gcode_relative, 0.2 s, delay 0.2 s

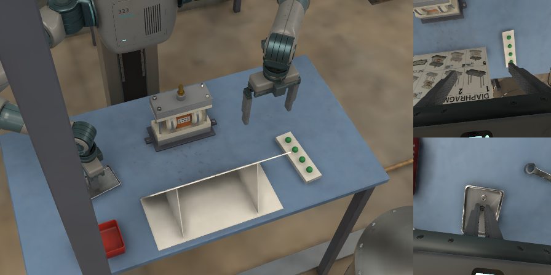R 562 -323 898, 0 0 -100, -98 -19 0, 12. L 700 194 1191, 0 0 -100, 0 100 0, 128. Base. Camera 1532 -394 2420, -53 26 -81, 39 92 3

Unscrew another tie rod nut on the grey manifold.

T1 G91 G1 X-0.6 Y1.0 Z6.7 A-0.4 B0.2 C-2.0 S22.1
